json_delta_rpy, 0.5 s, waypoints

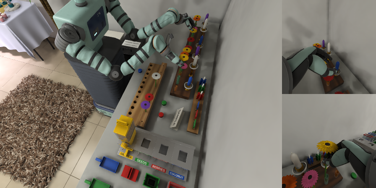R 657 -41 234, 51 42 -75, 65 -76 1, 0, tips 13 31 104, 17 44 105, 4 44 106. L 660 284 259, 71 -6 -70, -7 -100 0, 29, tips 12 -19 105, 18 -60 106, 3 -60 105. Base. Camera 693 -711 898, -25 49 -84, 94 35 -7

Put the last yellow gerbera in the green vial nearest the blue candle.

{"right": {"position": {"x": 0.1, "y": -0.8, "z": -43.8}, "rotation": {"roll": -4.3, "pitch": -1.9, "yaw": 0.1}, "thumb": {"thumb_x": 0.0, "thumb_y": 4.1, "thumb_z": -1.1}, "index": {"index_x": -0.2, "index_y": -1.8, "index_z": -0.7}, "middle": {"middle_x": 0.1, "middle_y": -2.5, "middle_z": -1.0}}, "left": {"thumb": {"thumb_x": 0.1, "thumb_y": 0.2, "thumb_z": 0.0}, "index": {"index_x": 0.0, "index_y": 0.6, "index_z": 0.0}}, "base": {"forward": 0.2, "left": 0.2, "turn_left": 0.0}}
